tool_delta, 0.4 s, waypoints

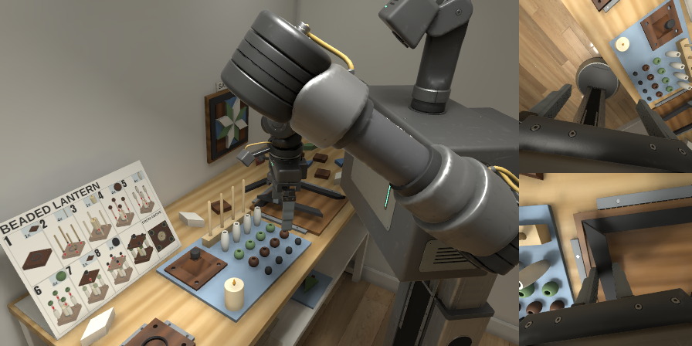R 86 716 1157, -1 100 0, 45 0 89, 24. L 59 445 677, 0 100 0, -12 0 99, 110. Base. Camera 779, 1 47 88, 100 -3 0

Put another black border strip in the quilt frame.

R500481511500500512476 L501500500 B500500500
